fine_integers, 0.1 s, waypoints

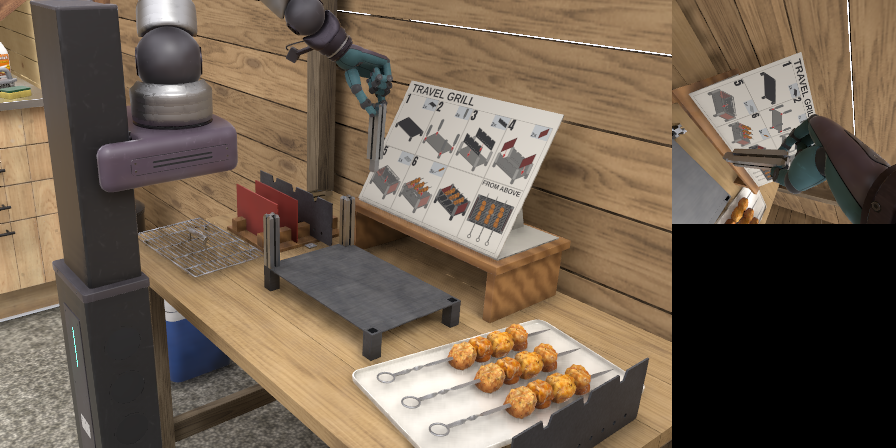R 470 -88 376, 9 -53 -85, 99 14 1, 11, tips 16 26 124, 17 59 125, 7 45 63, -10 43 56, -22 42 51. Base. Camera -470 -1164 686, 57 73 -37, 79 -61 2
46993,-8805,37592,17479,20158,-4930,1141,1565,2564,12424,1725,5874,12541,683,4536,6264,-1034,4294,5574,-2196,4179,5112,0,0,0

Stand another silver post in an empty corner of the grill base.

44010,-18008,37667,17487,20133,-4961,0,1612,3863,12074,1865,4503,12034,680,4539,6256,-1009,4243,5588,-2134,4098,5134,-31,-20,0
